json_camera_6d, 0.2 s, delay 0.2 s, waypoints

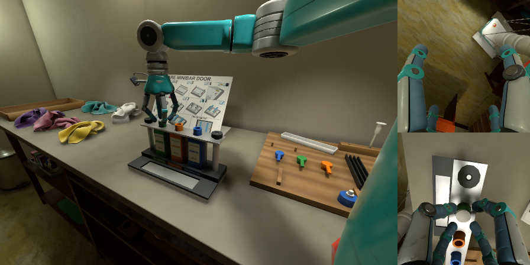R -114 -46 487, 0 92 39, 92 -16 36, 32, tips 0 -23 123, 25 0 123, 0 22 123, -24 0 123. L -403 -53 -152, 0 92 39, 70 -28 66, 126, tips 0 73 123, 73 0 123, 0 -73 123, -73 0 123. Base. Head -46 23. Camera 1112, 0 -92 -39
{"right": {"position": [-0.114, -0.046, 0.487], "rotation": [-0.396, -0.362, 0.844, 0.918, -0.156, 0.364], "gripper": 0.032, "thumb": [0.000, -0.023, 0.123], "index": [0.025, 0.000, 0.123], "middle": [0.000, 0.022, 0.123], "ring": [-0.024, 0.000, 0.123]}, "left": {"position": [-0.403, -0.053, -0.152], "rotation": [-0.714, -0.273, 0.644, 0.700, -0.281, 0.657], "gripper": 0.126, "thumb": [0.000, 0.073, 0.123], "index": [0.073, 0.000, 0.123], "middle": [0.000, -0.073, 0.123], "ring": [-0.073, 0.000, 0.123]}, "base": [0.000, 0.000, 0.000], "head": [-0.797, 0.404]}

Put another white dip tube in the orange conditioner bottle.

{"right": {"position": [-0.114, -0.061, 0.480], "rotation": [-0.407, -0.357, 0.841, 0.913, -0.159, 0.375], "gripper": 0.033, "thumb": [0.000, -0.023, 0.124], "index": [0.024, 0.000, 0.123], "middle": [0.000, 0.023, 0.123], "ring": [-0.023, 0.000, 0.123]}, "left": {"position": [-0.403, -0.053, -0.153], "rotation": [-0.715, -0.275, 0.643, 0.699, -0.281, 0.658], "gripper": 0.126, "thumb": [0.000, 0.073, 0.123], "index": [0.073, 0.000, 0.123], "middle": [0.000, -0.073, 0.123], "ring": [-0.073, 0.000, 0.123]}, "base": [0.000, 0.000, -0.001], "head": [-0.794, 0.403]}
